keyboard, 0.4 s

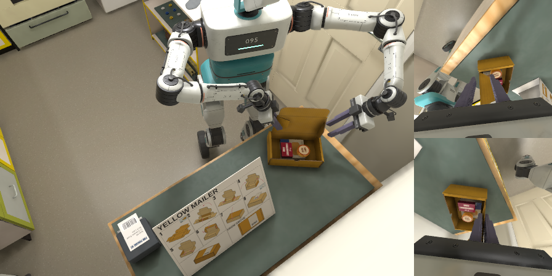R 273 1031 629, 50 86 -4, 9 0 100, 7. L 480 1017 602, -50 87 4, -9 0 -100, 42. Base. Camera 1961, -2 87 49, 100 3 0

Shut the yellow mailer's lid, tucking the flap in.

R> a1 f5 s16 i18 l2 x2 L> a12 r73 w24 k4 q1 l5 x2
